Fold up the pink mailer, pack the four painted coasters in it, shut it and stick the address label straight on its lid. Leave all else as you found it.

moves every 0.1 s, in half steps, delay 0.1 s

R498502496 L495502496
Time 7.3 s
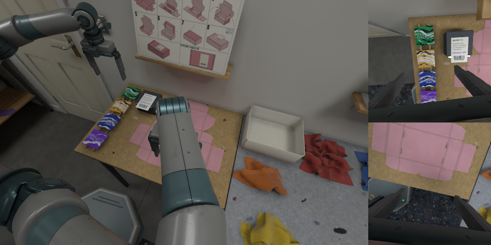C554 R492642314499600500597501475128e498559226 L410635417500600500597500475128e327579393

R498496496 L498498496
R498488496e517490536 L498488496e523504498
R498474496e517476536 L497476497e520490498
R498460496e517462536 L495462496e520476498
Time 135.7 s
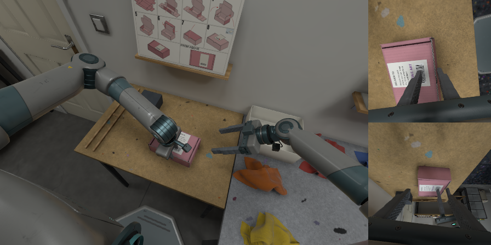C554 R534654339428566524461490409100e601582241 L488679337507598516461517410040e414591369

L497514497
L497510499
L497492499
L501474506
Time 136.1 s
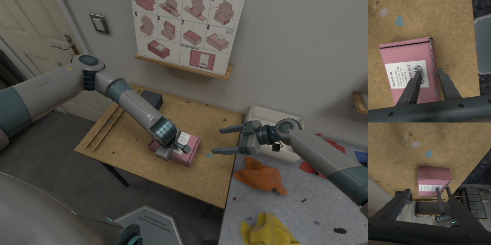C554 R534654339428566524461490409100e601582241 L488680337507598517461518410043e413593368

L516464539
L529468572500500500460
L534490583500500500460
L528508571500500500461
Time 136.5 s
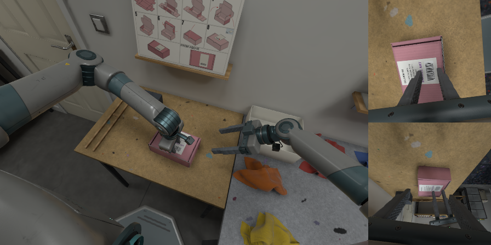C554 R534654339428566524461490409100e601582241 L491675345507598516461518410023e413589370

L518518543
L507520519
L502520504e505512496
L497518499e505512496
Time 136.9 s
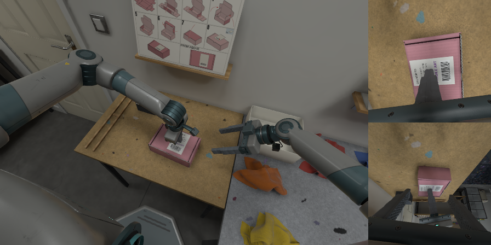C554 R534654339428566524461490409100e601582241 L495678353507599516461517410000e413589370

Le501510497
hold
L498498501
L502488508
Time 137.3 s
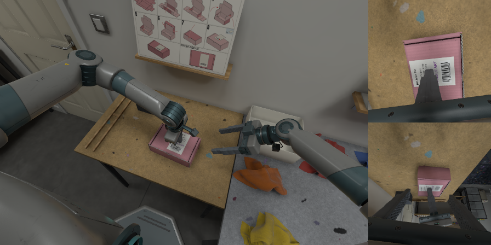C554 R534654339428566524461490409100e601582241 L495678353507598516461518410000e413589370

L512486532
L523490553
L519500546
L510510526
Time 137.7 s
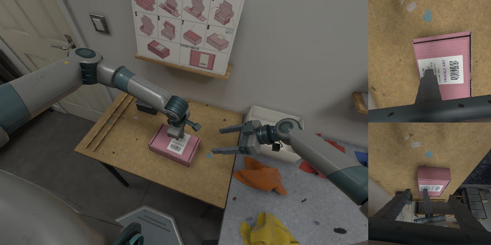C554 R534654339428566524461490409100e601582241 L498677359507598516461517410000e413587370

L502514508
L498516501
L497512499
L497508499
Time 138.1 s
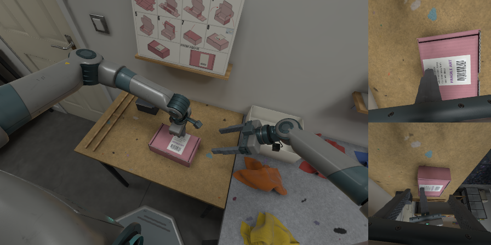C554 R534654339428566524461490409100e601582241 L499678361507598516461518410000e414588370

L497494499
L497482497
L497480497e507486501
Le506492499
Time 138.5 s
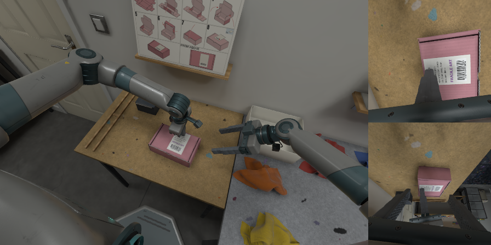C554 R534654339428566523461490409100e601582241 L499677361507598516461518410000e414588370

hold
hold
hold
L475464498498498501515
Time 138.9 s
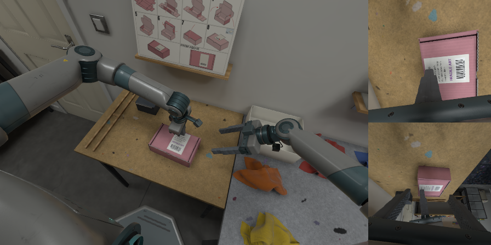C554 R534654339428566524461490409100e601581241 L499675361507598516461518410000e414585370

L447430500494494501529
L410420506492488502500
L382440513488482503514
L366456520488478503500e384476521
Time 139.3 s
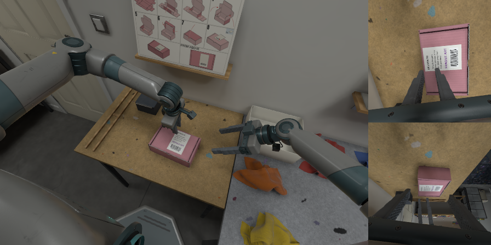C554 R534654339428565524461490409100e601581241 L489665362506599514465515408042e406580373

L361464523486478504513e379478514
L361466523486478504500
L361466523486478504514
L360464521487478506500
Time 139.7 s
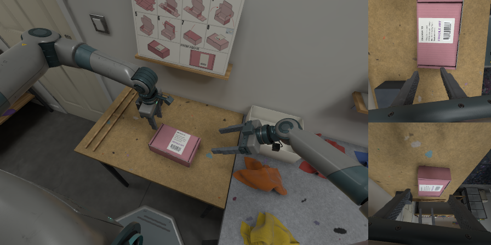C554 R534654339428566524461490409100e601582241 L466659366503600507477507403069e384575376

L368466519487480506500
L407476512491486504500
hold
L485498500
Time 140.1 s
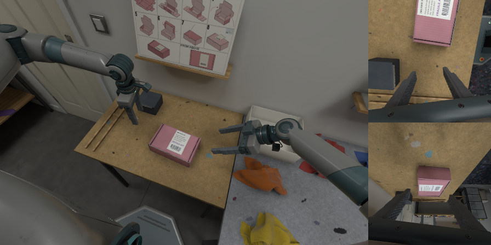C554 R534654339428566524461490409100e601582241 L446653370501600501487501401070e362572374

hold
L499502498
hold
hold
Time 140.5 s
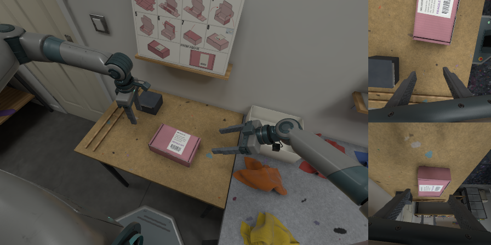C554 R534654339428566524461490409100e601582241 L446653370500600500488500401070e360571374

hold
hold
hold
hold
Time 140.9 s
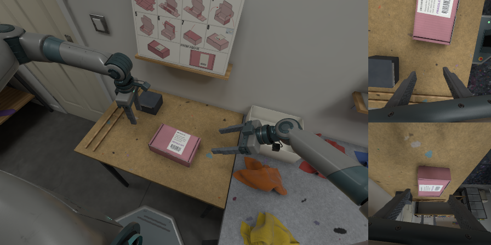C554 R534654339428566524461490409100e601582241 L445653370500600500488500401070e360571374

hold
hold
hold
hold
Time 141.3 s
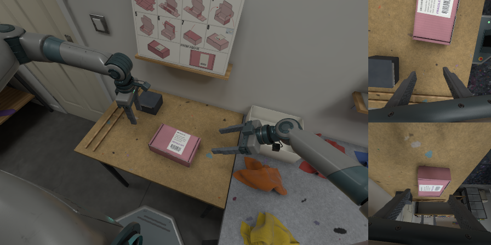C554 R534654339428566524461490409100e601582241 L445653370500600500488500401070e360571374

done
